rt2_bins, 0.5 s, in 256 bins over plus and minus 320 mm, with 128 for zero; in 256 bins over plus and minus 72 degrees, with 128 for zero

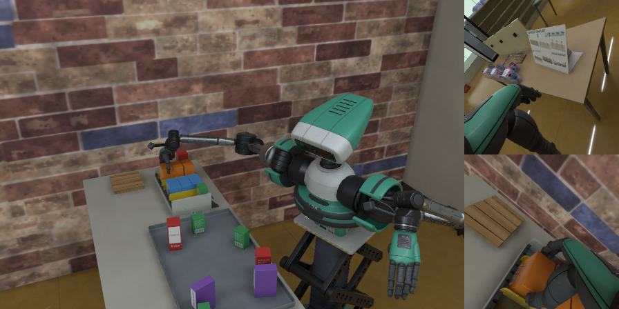R 251 -801 942, 1 -1 -100, -29 -96 1, 66, tips 16 5 125, 24 86 126, 6 86 125, -10 43 56, -22 42 51. L 299 402 1086, -1 1 -100, -87 -50 0, 96, tips 15 12 123, 21 -106 124, 4 -106 125, -13 -107 122, -28 -104 102. Base. Camera 1226 781 1914, -60 -67 -44, -75 67 0

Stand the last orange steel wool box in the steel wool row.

0 128 128 128 128 128 128 74 128 120 128 128 132 128 128 132 129 128 128 128 128 128 128 128 128 128 128 128 128 0 128 128 128 128 128 128 128 128 128 128 128 128 128 128 128 128 128 128
